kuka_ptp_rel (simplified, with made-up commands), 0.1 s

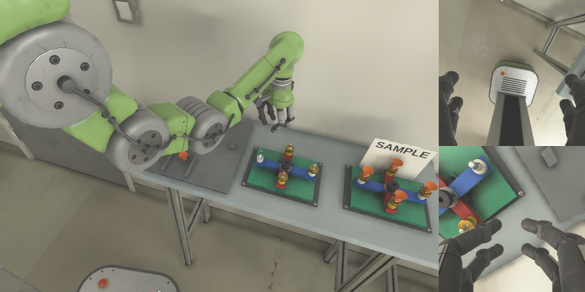R joints 35 23 25 59 131 132 52, 511 -503 116, 2 -3 -100, 72 70 -1, 23, tips 19 -20 147, 18 19 147, -18 20 147, -18 -19 147. L joints -17 -33 81 67 117 151 -126, 416 94 168, 0 0 -100, 17 -98 0, 126, tips 18 74 147, 18 -74 147, -18 -74 147, -18 74 147. Torso joints 821. Base. Camera -157 -431 721, 67 10 -74, 15 -99 0

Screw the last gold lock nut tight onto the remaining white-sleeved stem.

R: PTP_REL {A1 -2.27, A2 -0.09, A3 0.88, A4 -0.78, A5 0.06, A6 0.23, A7 -6.09}
